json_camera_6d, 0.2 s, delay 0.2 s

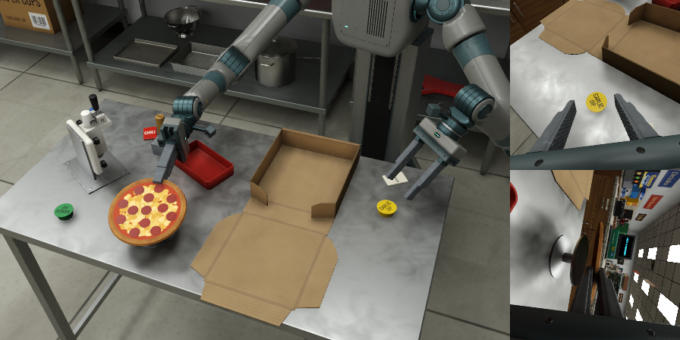R -244 29 1369, -21 79 -58, -9 -61 -79, 10. L 364 37 1342, -57 75 34, -38 -61 70, 70. Base. Camera 1030, -5 -74 -67
{"right": {"position": [-0.244, 0.029, 1.369], "rotation": [0.974, 0.114, -0.194, -0.086, -0.607, -0.790], "gripper": 0.010}, "left": {"position": [0.364, 0.037, 1.342], "rotation": [-0.730, -0.268, -0.629, -0.379, -0.607, 0.698], "gripper": 0.070}, "base": [0.000, 0.000, 0.000]}

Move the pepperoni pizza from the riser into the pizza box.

{"right": {"position": [-0.245, -0.005, 1.337], "rotation": [0.974, 0.114, -0.194, -0.070, -0.668, -0.741], "gripper": 0.008}, "left": {"position": [0.364, 0.036, 1.342], "rotation": [-0.730, -0.268, -0.629, -0.379, -0.607, 0.699], "gripper": 0.070}, "base": [0.000, 0.000, 0.000]}
